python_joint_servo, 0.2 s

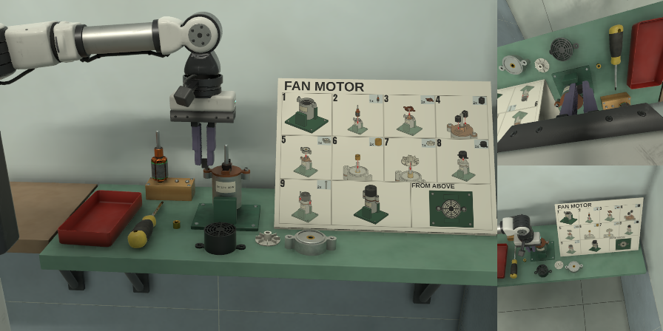R joints -16 95 85 104 84 94 92, 641 -291 148, 0 0 -100, 1 100 0, 11. Torso joints 627. Camera -285 -422 472, 94 5 -34, 6 -100 0
arm.servo_j([-0.280, 1.657, 1.476, 1.811, 1.466, 1.646, 1.610])
arm.gripper.move(0.011)
torso.move(0.627)

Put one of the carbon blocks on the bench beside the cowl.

arm.servo_j([-0.344, 1.598, 1.524, 1.930, 1.525, 1.610, 1.562])
arm.gripper.move(0.009)
torso.move(0.626)
